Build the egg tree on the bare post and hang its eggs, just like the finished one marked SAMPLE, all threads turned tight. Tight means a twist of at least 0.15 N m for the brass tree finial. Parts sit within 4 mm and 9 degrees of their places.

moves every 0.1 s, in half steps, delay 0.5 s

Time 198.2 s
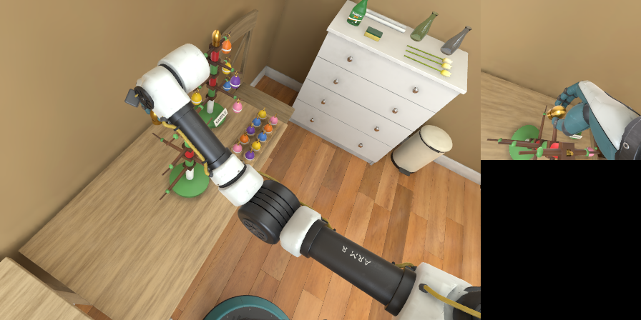C557 R469628357500600499425501566022t515527624i524564625m506565626r490543556l478542551e536614289

R530476513500458500500
R530474513499460501500
R530474513499460501500
R529476512500462500500t502512497
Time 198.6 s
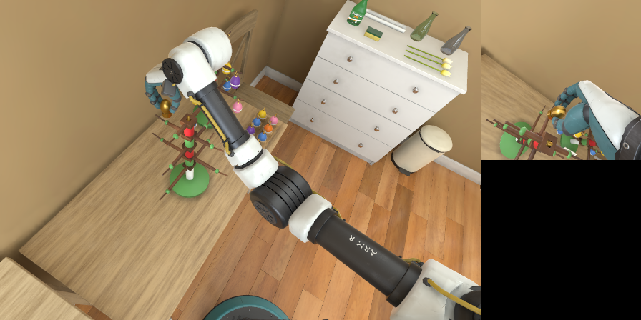C557 R475623360501600500409501541022t515527624i524564625m506565626r490543556l478542551e541611296

R526478509500466500500
R520484504500476500500
R514488501500484500500
R507492499
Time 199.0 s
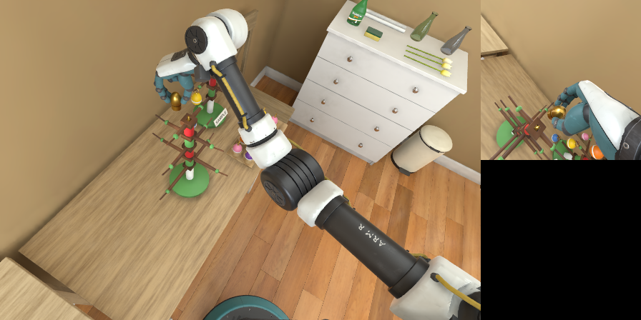C557 R481619364500600500401500514022t515527624i524564625m506565626r490543556l478542551e545604302

hold
hold
hold
hold
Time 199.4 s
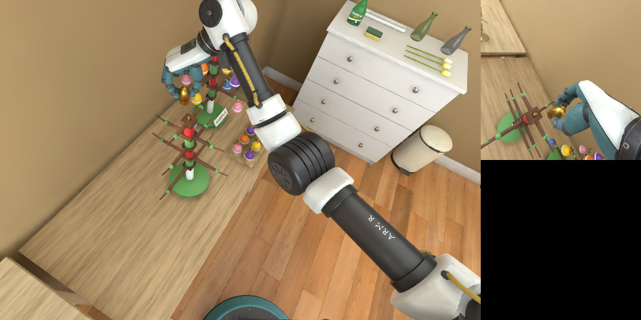C557 R485616366500600499400500492022t515527624i524564625m506564626r490543556l478542551e546595306

hold
R503496495
hold
R503496495
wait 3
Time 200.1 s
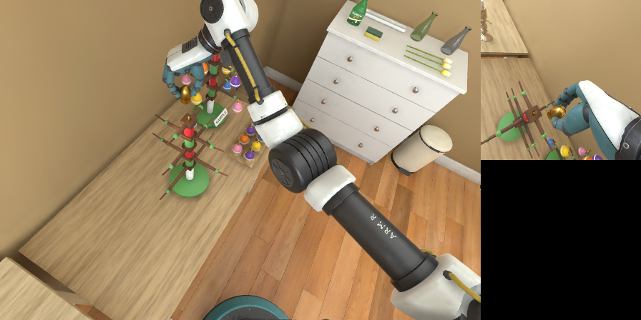C557 R486616366500600499400500490022t515527624i524564625m506564626r490543556l478542551e546593306

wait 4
R507498483501498501500
R512500471503498503500
R517504458
R518504454503500503500
R515508465
R507512481
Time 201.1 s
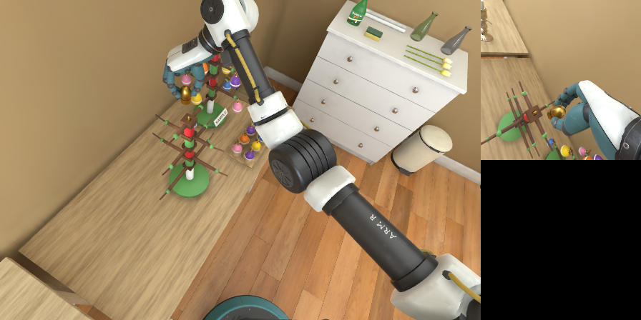C557 R486616366500600499400500490022t515527624i524564625m506564626r490543556l478542551e547594306

R502512490
R500510494t500512497
R500508497
R501506499
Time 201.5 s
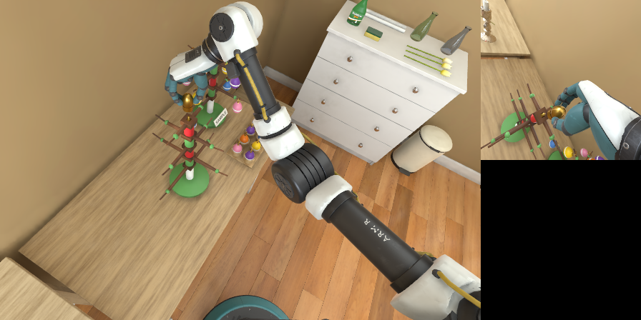C557 R489618359498600502401499490022t515527624i524564625m506564626r490543556l478542551e553609306

R503506497
R502504496
R502504496
R502502496
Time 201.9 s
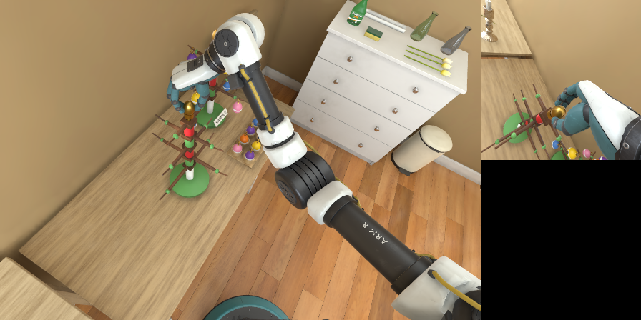C557 R489620358498600501401498490022t515527624i524564625m506564626r490543556l478542551e554610306

hold
hold
R503496497499516499500
R500496497497534497500
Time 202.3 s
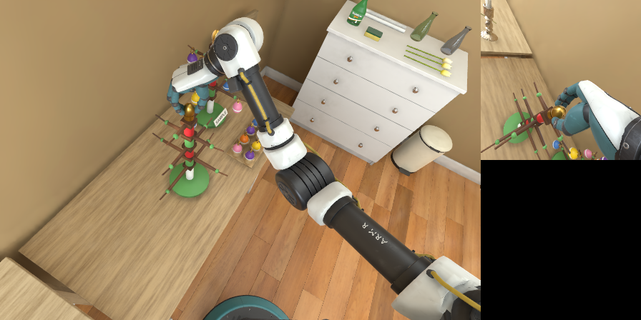C557 R489623358498600501401498490022t515527624i524564625m506564626r490543556l478542551e555612306

R500498497497562497500
R502498496499584499500
R503496497500596500500
R502496496501600499500m500493497
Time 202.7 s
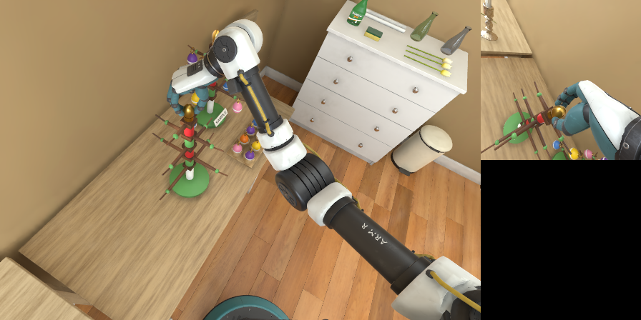C557 R489623358498600501401498490022t515527624i524564625m506565626r490543556l478542551e555612305

R502496496501602499500
R502496496501600499500
R503496497500600500500
R503496497500600500500
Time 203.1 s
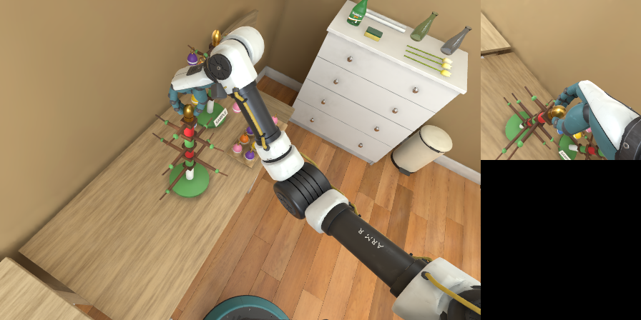C557 R489623358500600500404500528022t514527624i524564625m506565626r490543556l478542551e555618302

R502496496500600497500
R502496496500600497500
R502496496501600499500
R503496495501596499500
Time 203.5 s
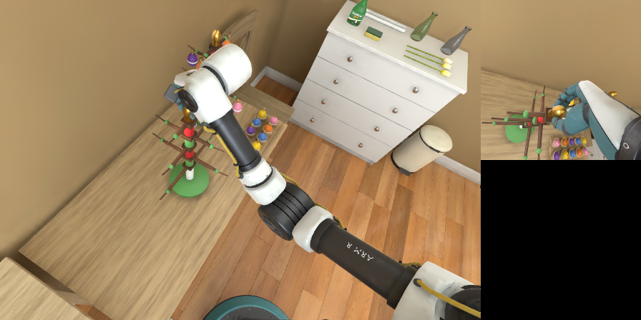C557 R489623358499600500452500588022t514527624i524564625m506565625r490543556l478542551e543623290

R503496495501576499500
R503496495500552500500
R503496495500528500500
Rt502511497i498493498
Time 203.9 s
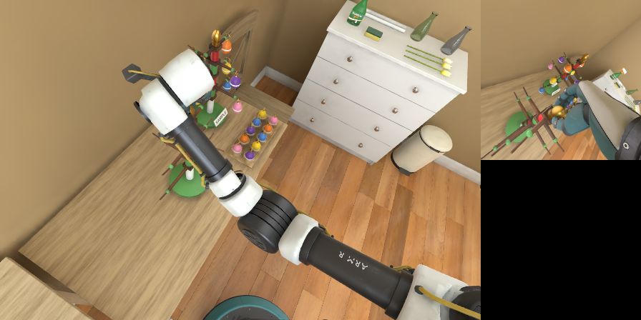C557 R489623358499600500511500599022t515527624i524564625m506565625r490543556l478542551e535617285

hold
hold
R502496496499496501500t500506499i500496499m500497499
R502496496499492501500t499500500i501500500m500501500
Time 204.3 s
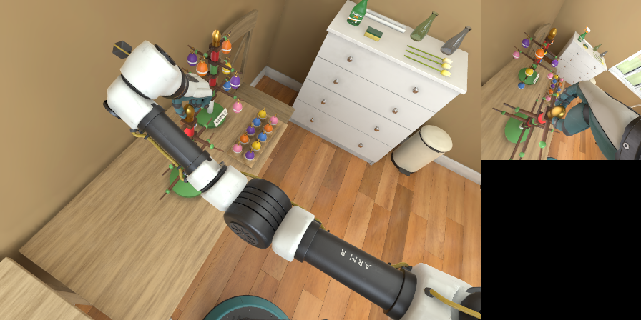C557 R489623358500600501561499580022t515527624i524564625m506565625r490543556l478542551e528604284

R502496496500480500500t499498500i500502500m500502500
R502496496500464500500t499496500i500504500m500504500
R500498497499438501500t499494500i499506500m500507500r500499502l500499501
R501498499499414501500t500496500i500506500m500507500r500498504l501498505
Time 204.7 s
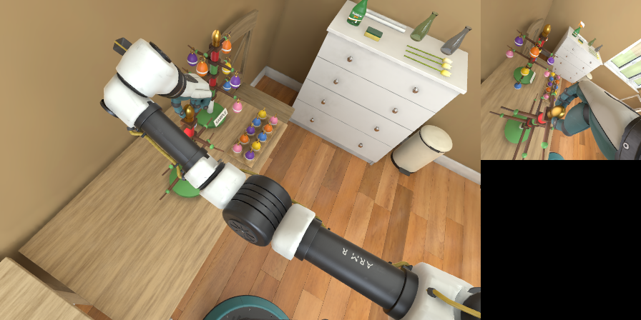C557 R489623358500600501564499576022t516527624i523564625m506565625r490543556l478542551e527603284

R501498499500400500500t500498500i500504500m500504500r500499503l500499503
R503496497500398500500i500501500m500501500r500499506l501499505
R502494496500398500500m500499500l501499504
R502494496501398501500r500499505l501499504
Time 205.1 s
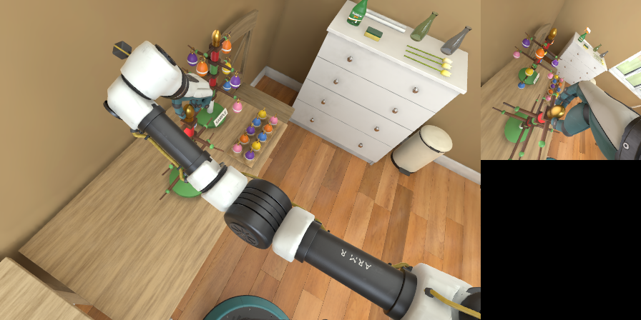C557 R489623358500600501554499584027t515525624i524567626m506567625r490543556l478542551e529607284

R500496497501396501500r500500502
R500496497500398500500r500500502l500500501
R500496497500398500500l500500501
R502496496499398501500
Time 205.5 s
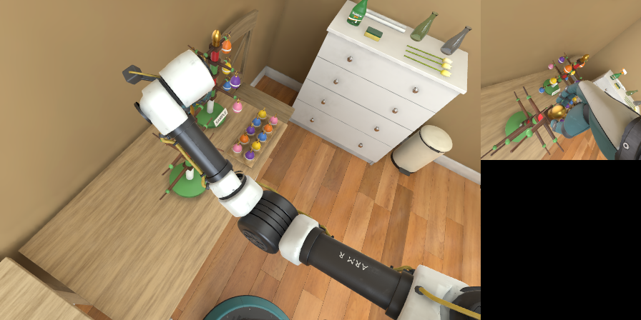C557 R489624358500600500492500600037t515521624i524573625m506573625r490541561l478540555e538620286

R503496497499398501500
R501496499499400501500
R500496497499410501500
R502494496499422501500
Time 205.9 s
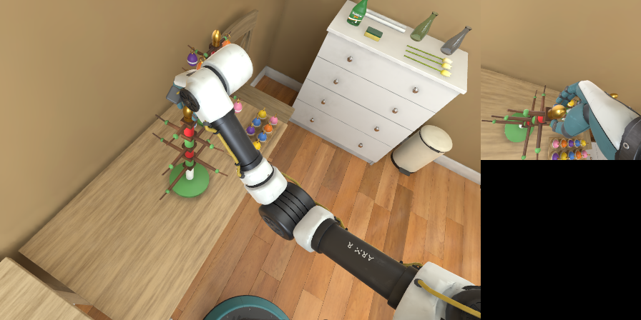C557 R489623358501600501423500563036t515521624i523572625m506572625r490540565l479539559e552622297

R502494496500430500500
R502494496500442500500
R500496494500458500500
R503496495500478500500
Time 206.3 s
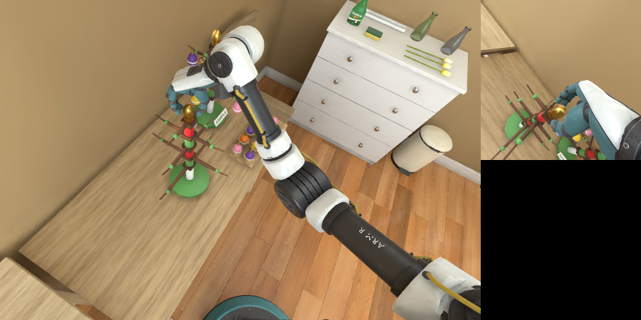C557 R489624358500600501400500506036t515521624i523572625m506572625r490540566l479539560e555615304

hold
hold
R504496496t500502500i500497500m500497500
R505496493503502500500t500505500i500495500m500495500
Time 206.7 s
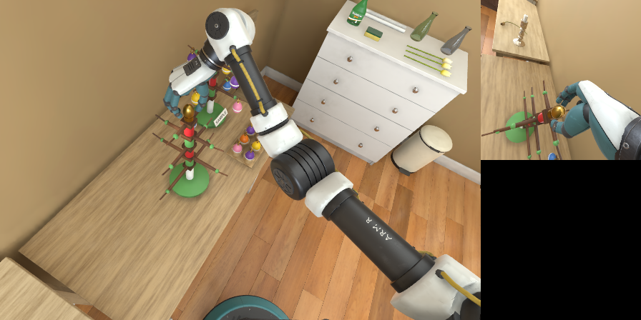C557 R489623358500600500409500458036t515521624i523572625m506572625r490540566l479539560e549599306

Ri500495500m500495500
R503496495t500504500i500495500m500495500
R502496496500502500500t500504500i500495500m500495500
R502496496500504500500t500504500i500494500m500499500
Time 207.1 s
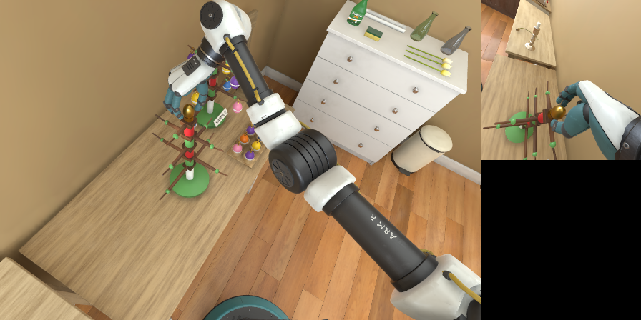C557 R489623358500600500414500449036t515521624i523572625m506572625r490540566l479539560e547594307

R503496495500508500500t500501500i500498500m500498499
R504496496500514500500t501506498i500498499m500497498r500500499l500500499
R503496497500524500500t501508498i499497498m500495498r500500497l501500497
R503496497500536500500
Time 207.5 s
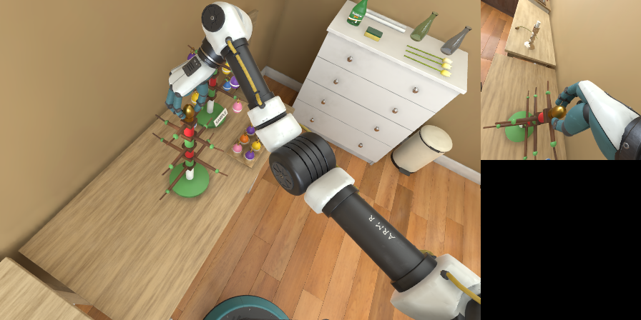C557 R489623358500600501414500450026t515526624i524566626m506567626r490540566l479539560e547596306

R503496497500558500500t501507499i499495499m500493499r500500497
R503496497500580500500t501508498m500493498r500500497l501500498
R503496497500596500500t501509498i499494499l500500498
R502498496500606500500t501510497i499493498m499492497r500500497l500500498
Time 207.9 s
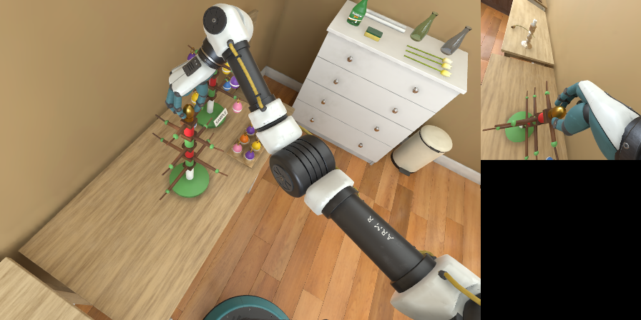C557 R489623357500600501411500454024t515526624i524565626m506567626r490540566l479539560e549599307

R502498496500612500500l500500498
R502496496500616500500r500501497l500501498
R502496496501618499500l500501498
R502496496501618499500r500501498l500501498
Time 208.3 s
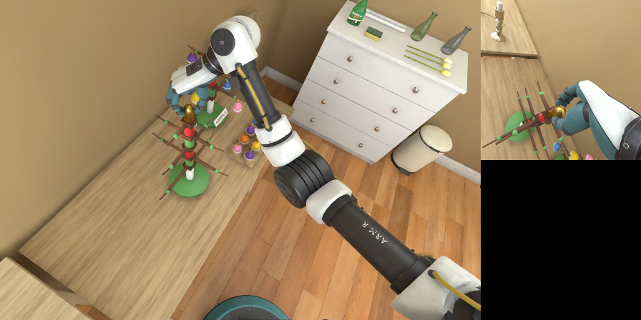C557 R489623357500600500400500490023t515528624i524565626m507567626r490540562l479539556e554611305

R503496497501616499500
R503496497501616499500t500511498r500501498l500501499
R503496497500612497500
R502496496500608497500
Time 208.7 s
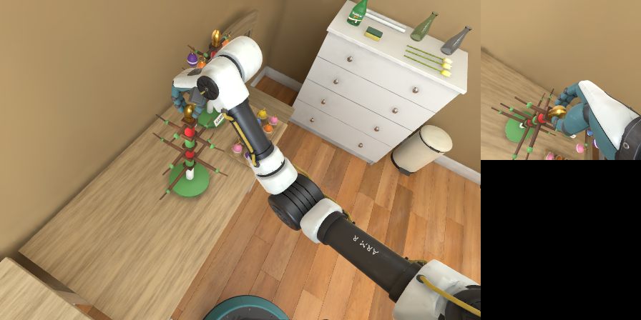C557 R489623357500600500421500562023t515528624i524564625m506566626r490540559l479540554e552623297

R503496495501596499500
R503496495503574500500
R504496496501548501500
R504496496500522500500
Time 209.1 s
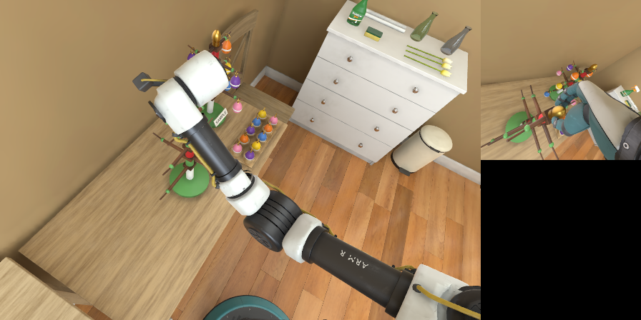C557 R489623358499600500491500600023t516527624i524564625m506566626r490541557l478541552e538621286

hold
hold
R502496496500500500500
hold
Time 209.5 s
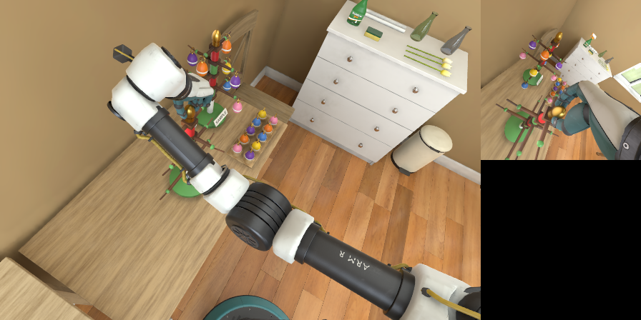C557 R489623358500600501554499584023t516527624i524564625m506566626r490542556l478541551e529607284

hold
R502496496500496500500t500510497i499495499m500494498r500501500
R502496496499492501500t500505499i500498499m500497499
R502496496499480501500t500499500i500501500m500501500r500499500
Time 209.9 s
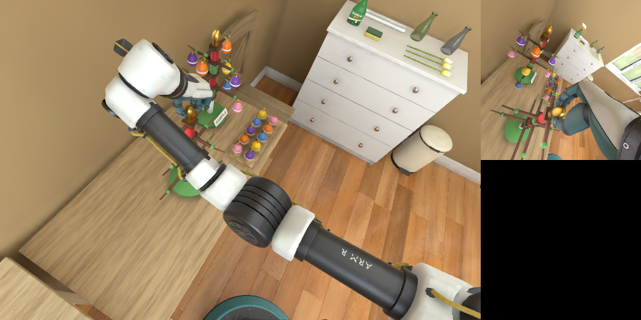C557 R490623357500600501562499578023t516527624i524564625m506566626r490542556l478541551e528604284

R503496497500464500500t500497500i500502500m500503500r500499500
R503496497500436500500t499495500i500504500m500504500
R502498496500412500500t499494500i500506500m500506500r500499502l500499502
R502498496500396500500t499497500i500506500r500499506l500499503
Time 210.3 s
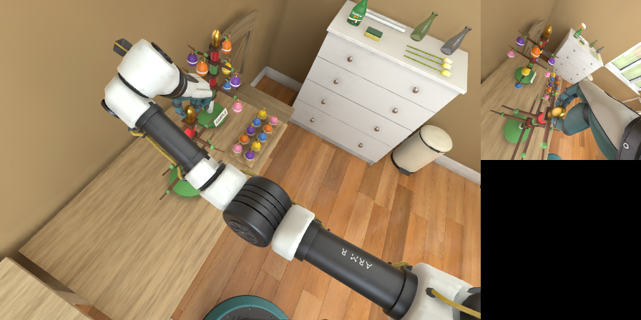C557 R489623358501600501562499578023t516527624i524564625m506566626r490542556l478541551e527604284

R500496497500386500500i500503500
R501494499499384501500l501498503
R501496499499382501500r500500502l501499505
R500496497500380500500r500500502
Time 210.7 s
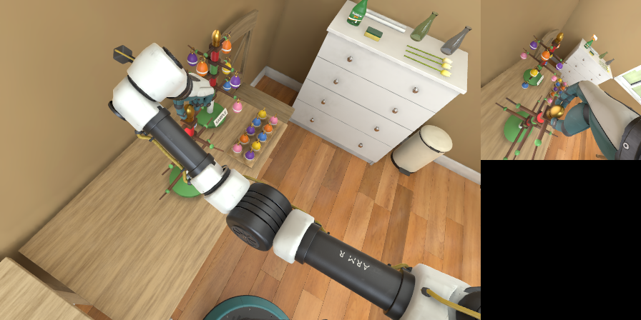C557 R490623358501600500542500591029t516524624i524568626m506568626r490542556l478541551e530611284

R500496497501380501500
R500494494499382501500r500500502
R502494496499382501500r500500502l500500501
R500494497497392503500
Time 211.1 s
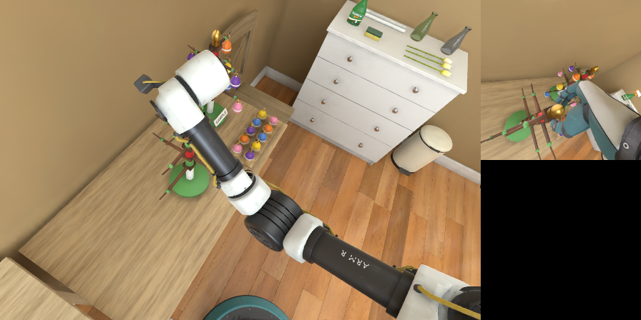C557 R490623357501600500467500594037t515521624i524573626m506573626r490540562l478540555e542623288

R500494497497406503500
R500494497499416501500
R502494496500432500500
R502494493500448500500
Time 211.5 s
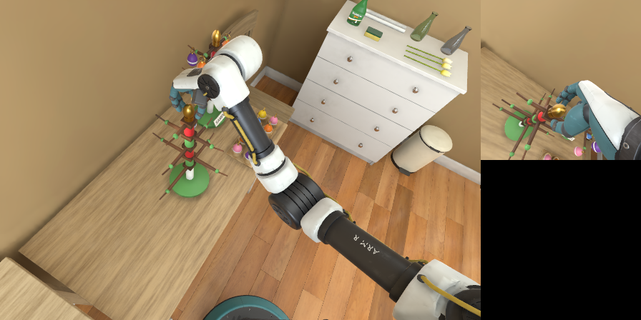C557 R490624358501600501408501539037t515521624i524573626m506573626r490540564l479539559e554621300

R503496495500470500500
hold
hold
hold
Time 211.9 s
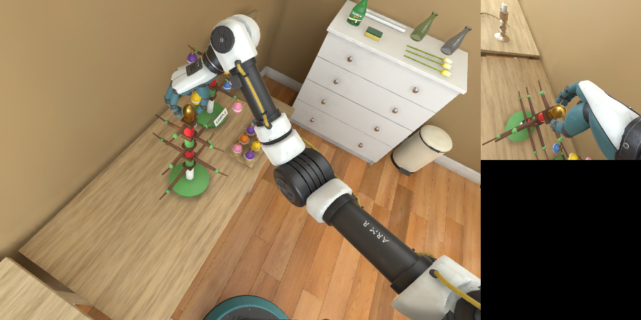C557 R489623358500600500404500472037t515521624i524573626m506573626r490540566l479539560e552606306

Rt500505500i500494500m500494500
R502498496
Rt500505500i500494500m500494500
R502496496500502500500t500504500i500494500m500494500
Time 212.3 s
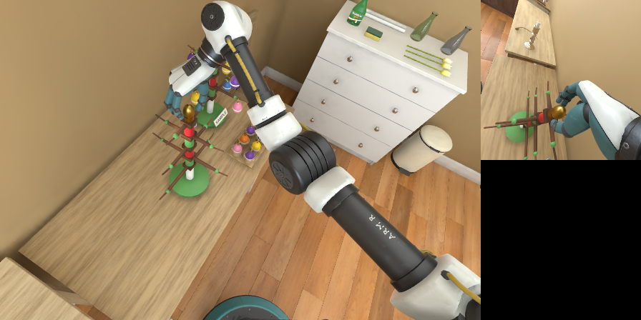C557 R489623358500600500414500450037t515521624i524573626m506573626r490540566l479539560e547595307

Rt500504500i500494500m500499500
R503496495500504500500t500502499i499498499m500498498
R504498496500508500500t500507498i499497499m500496498r500500499l500500499
R504498496500512500500t501508498m500495498r500500497l501500497
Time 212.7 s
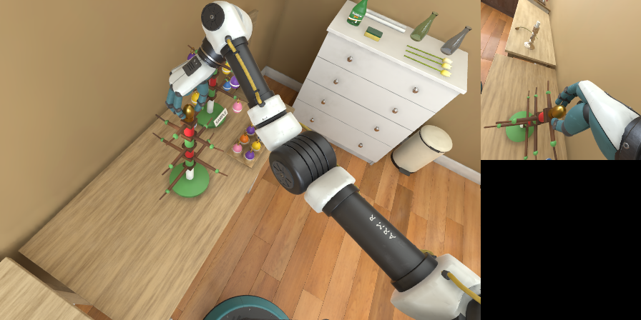C557 R489623358500600500413500450028t515525624i524568626m506568626r490540566l479539560e547595307

R503496497501524501500i499496499
R503496497501538501500r500500497
R503496497500560500500t501508498m499494498r500500497l500500498
R503496497500578500500t501509498i499495498l500500498
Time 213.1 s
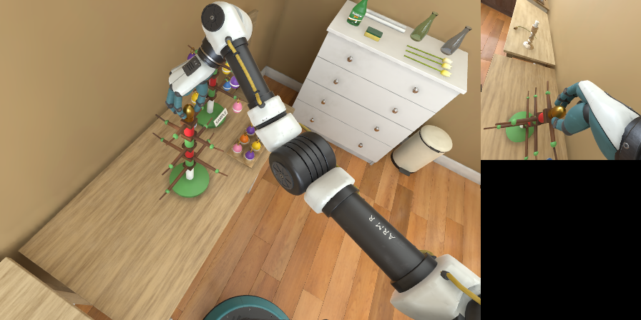C557 R489623358500600500412500452025t515526624i524565626m506567625r490540566l479539560e547596307

R502496496500594500500t501510498i499494498m500493498r499500497l500500498
R502496496500606500500r499500497l501501498
R500496497500612500500l500501498
R500496497500616500500t500509498r500501498l500501498
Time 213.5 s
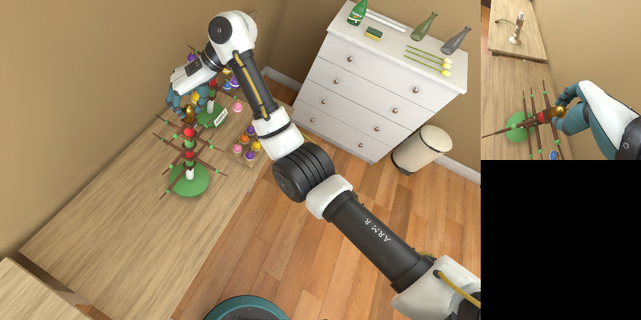C557 R489623358500600500404500470024t515528624i524566626m507567625r491540562l479539557e551604306

R500496497501616499500
R503496497501616499500
R504496499501616499500r500501499l500501498
R506496498501616499500
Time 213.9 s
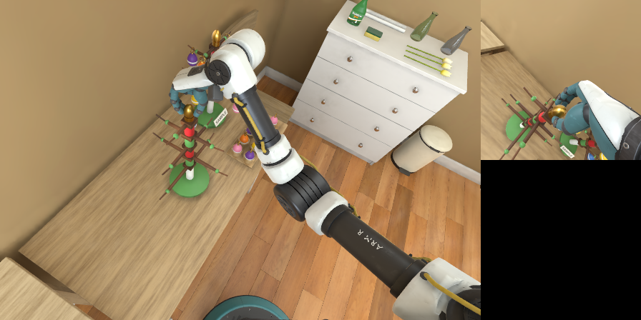C557 R490623358500600500407500537023t516528624i524566625m507567626r490540559l479540554e556619302

R504496496500612497500
R503496497500606497500t500508498m499494498r500501499
R503496497501596499500t500509498
R504496496503574500500
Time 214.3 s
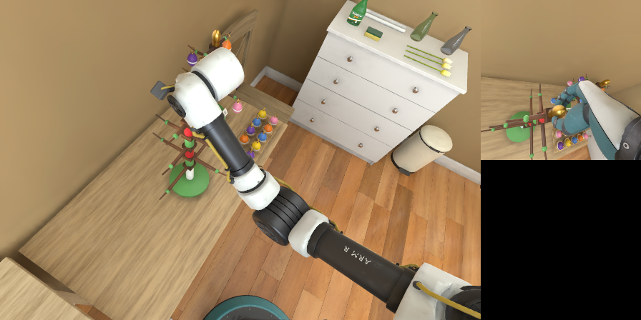C557 R489624358499600500463500593023t516528624i524566625m507567626r490541557l478541552e545624291

R504496496501546499500t500510497
R504496496500522500500
R504496496500508500500
hold
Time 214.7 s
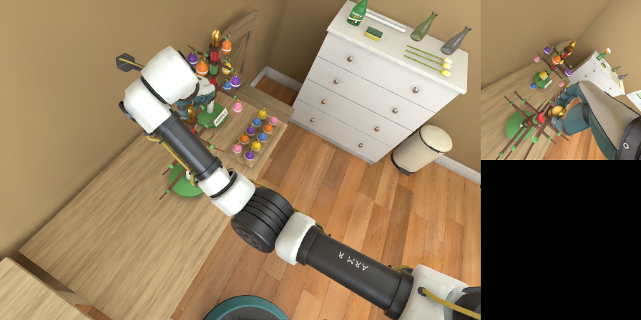C557 R489624358500600499537501593023t516528624i524565625m506566626r490542556l478542551e532614284

hold
R502496496500496500500t500509498i499495499m500495498
R502496496500492500500t500504499i500498499m500498499
R503496497500480500500t500499500i500501500m500501500
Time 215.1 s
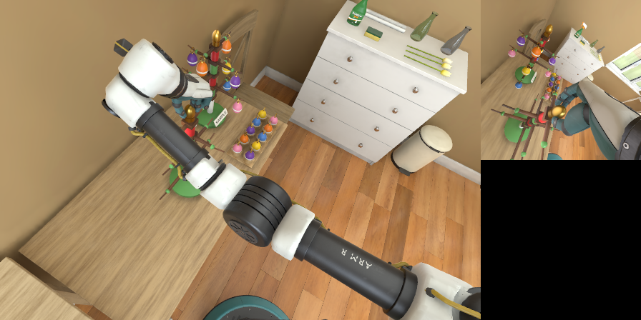C557 R489624358500600500563500578023t516528624i524565625m506566625r490542556l478542551e528603285

R503496497499464501500t500497500i500503500m500503500
R503496497499436501500t499496500i500504500m500505500
R503496497500412503500t499496500i500503500m500505500
R501498499501394501500i500503500m500504500
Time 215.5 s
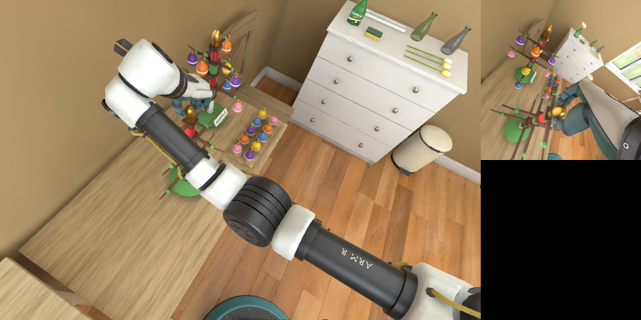C557 R489624358501600500562499578023t516527624i524565625m506566625r490542556l478542551e527603285

R500496497500386500500r500498503l500499501
R500496497500382500500t500499500r500498506l500498505
R500496497501380501500r500498505l500499504
R500496497501380501500i500501500l501499506
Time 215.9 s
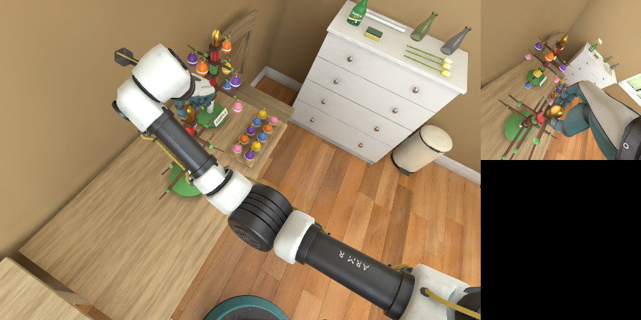C557 R490623358500600500527500596032t516523624i524570625m506571625r490542556l478542551e533615284

R500494497499382501500r500500502
R502494496499382501500r500500502l501499504
R502494496499382501500r500500502l500500502
R502496496499392501500r500500502
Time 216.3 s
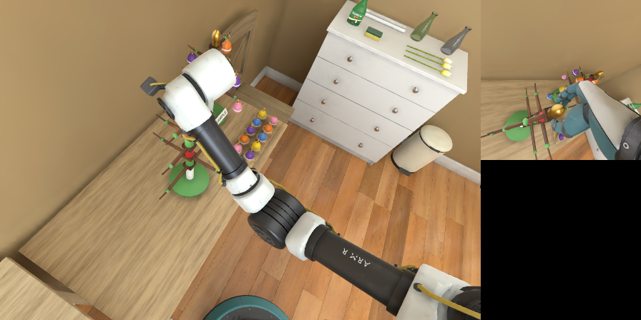C557 R490624358501600500448500586035t515522624i524572625m506573625r490540561l478540554e546624291

R500494497499408501500r500500502
R500494497499418501500r500500502
R499494496499432501500
R500496494499448501500
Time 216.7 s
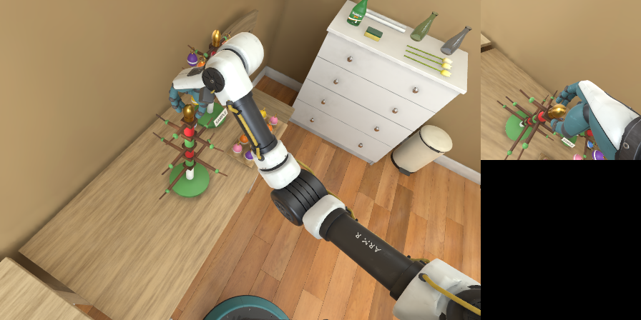C557 R490624358501600501402501520036t515522624i524572625m506573625r490540563l479539559e555617303

R503496495501468501500
hold
hold
R503496495500500500500
